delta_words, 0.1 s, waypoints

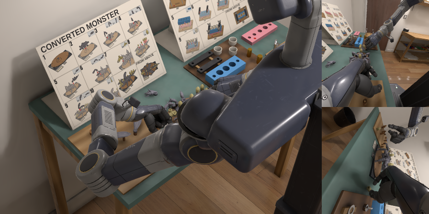R 220 1318 1277, -27 79 55, -91 -3 -41, 7, tips 15 31 125, 16 62 125, 6 44 74, -10 40 66, -21 39 60. L 38 1266 1063, 58 70 -41, -57 0 -82, 13, tips 15 -27 125, 15 -67 126, 7 -44 74, -10 -40 66, -21 -39 60. Base. Camera 1345, 1 73 68, 100 -1 0

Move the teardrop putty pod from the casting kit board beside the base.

R right 3 near 6 tipaway 2 ccw 1 tipright 1t500500500i500500500m500500499r500501500l500500500 L right 0 tipaway 0 close 1t500499500i501501500m500500500l499500499 B500500500
